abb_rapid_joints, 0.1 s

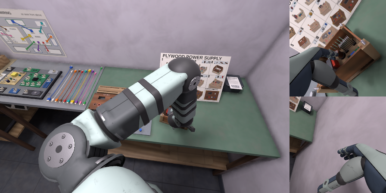R joints 166 -1 -85 100 -79 -37 -11, 332 -454 549, 0 0 -100, 100 0 0, 81, tips 13 -10 103, 18 89 104, 3 90 105, -11 90 102. L joints 106 -9 12 102 34 26 44, 501 183 66, 2 1 -100, -89 -46 -2, 81, tips 13 10 103, 20 -89 104, 5 -90 106, -9 -33 55. Torso joints 838. Base. Head 43 52. Camera 109 50 764, 45 42 -79, 69 -73 0
T_ROB_R: MoveAbsJ [165.6,-1.3,-85.3,100.0,-78.6,-37.2,-10.8], vmax, fine, tool0;
T_ROB_R: g_MoveTo 80.6;
T_ROB_R: Set_thumb [12.5,-10.3,103.3];
T_ROB_R: Set_index [17.8,89.0,104.3];
T_ROB_R: Set_middle [3.3,89.6,105.3];
T_ROB_R: Set_ring [-10.5,89.9,102.2];
T_ROB_L: MoveAbsJ [105.9,-9.2,11.5,102.2,34.2,25.7,44.3], vmax, fine, tool0;
T_ROB_L: g_MoveTo 80.6;
T_ROB_L: Set_thumb [12.9,10.4,103.3];
T_ROB_L: Set_index [20.2,-89.3,104.3];
T_ROB_L: Set_middle [5.1,-89.6,105.5];
T_ROB_L: Set_ring [-8.8,-33.4,55.3];
Set_torso [837.6];
Set_base [0.0,0.0,0.0];
Set_head [43.3,51.9];

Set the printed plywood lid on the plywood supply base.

T_ROB_L: MoveAbsJ [106.4,-9.0,11.6,102.7,34.2,25.7,44.2], vmax, fine, tool0;
T_ROB_L: Set_thumb [13.2,10.4,103.7];
T_ROB_L: Set_index [20.1,-89.3,104.5];
T_ROB_L: Set_middle [5.1,-89.9,105.5];
T_ROB_L: Set_ring [-8.8,-33.3,55.4];
Set_base [0.0,-0.1,0.0];
